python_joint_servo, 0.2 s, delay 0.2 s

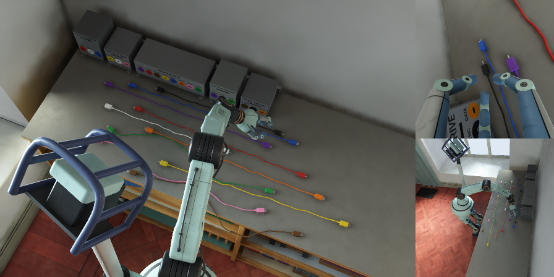R joints -9 55 73 113 -52 122, 668 -68 885, 32 -67 -67, -28 61 -74, 33, tips 0 -24 147, 21 12 146, -21 12 146. Torso joints 286. Base. Camera -193 -153 2512, 40 16 -90, 37 -93 0
arm.servo_j([-0.161, 0.961, 1.279, 1.974, -0.908, 2.122])
arm.gripper.move(0.033)
arm.move_thumb(0.000, -0.024, 0.147)
arm.move_index(0.021, 0.012, 0.146)
arm.move_middle(-0.021, 0.012, 0.146)
torso.move(0.286)
base.move(0.000, 0.000, 0.000)

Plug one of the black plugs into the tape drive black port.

arm.servo_j([-0.129, 0.973, 1.261, 1.953, -0.881, 2.110])
arm.move_index(0.022, 0.012, 0.146)
arm.move_middle(-0.022, 0.012, 0.146)
